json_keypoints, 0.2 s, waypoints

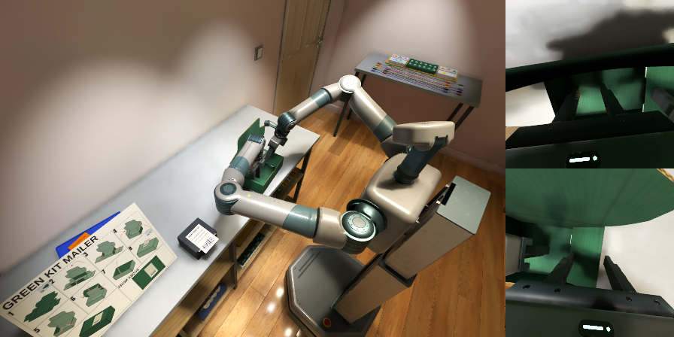R 646 -24 930, 25 7 -97, 26 -97 0, 71. L 607 129 875, -2 -1 -100, 26 -96 0, 50. Base. Camera 53 751 1845, 47 -50 -73, -71 -71 4
{"right": {"points": [616.4, -32.2, 1046.2, 634.3, 19.8, 930.3, 657.7, -68.0, 930.1]}, "left": {"points": [609.6, 129.7, 994.9, 616.2, 95.1, 874.9, 597.7, 162.8, 874.9]}, "base": [0.0, 0.0, 0.000]}

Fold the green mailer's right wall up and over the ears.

{"right": {"points": [618.8, -36.4, 1017.9, 638.2, 9.3, 902.0, 658.2, -65.7, 901.8]}, "left": {"points": [611.1, 130.2, 981.5, 616.4, 95.1, 861.6, 597.9, 162.8, 861.5]}}
